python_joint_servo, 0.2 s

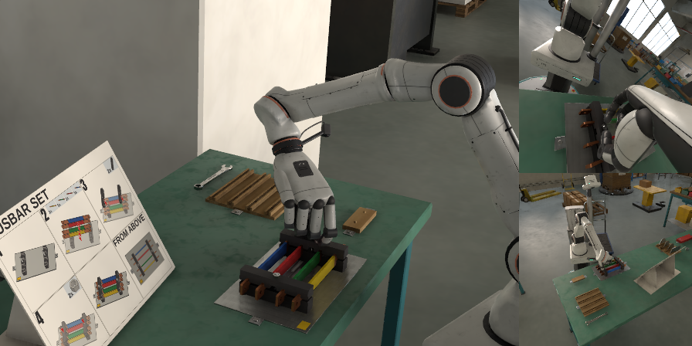R joints -16 28 87 -21 124 170, 478 189 911, -6 1 -100, -94 34 6, 5, tips 20 48 151, 28 86 155, 10 63 93, -14 59 83, -31 58 75. Torso joints 413. Base. Camera -545 1387 1772, 64 -65 -41, -70 -72 4
arm.servo_j([-0.274, 0.481, 1.520, -0.363, 2.160, 2.961])
arm.gripper.move(0.005)
arm.move_thumb(0.020, 0.048, 0.151)
arm.move_index(0.028, 0.086, 0.155)
arm.move_middle(0.010, 0.063, 0.093)
arm.move_ring(-0.014, 0.059, 0.083)
arm.move_little(-0.031, 0.058, 0.075)
torso.move(0.413)
base.move(0.000, 0.000, 0.000)

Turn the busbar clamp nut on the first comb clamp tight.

arm.servo_j([-0.273, 0.484, 1.525, -0.360, 2.153, 2.960])
arm.gripper.move(0.039)
arm.move_thumb(0.023, 0.021, 0.161)
arm.move_index(0.023, 0.114, 0.162)
arm.move_middle(0.009, 0.062, 0.103)
arm.move_ring(-0.014, 0.057, 0.091)
arm.move_little(-0.030, 0.055, 0.080)
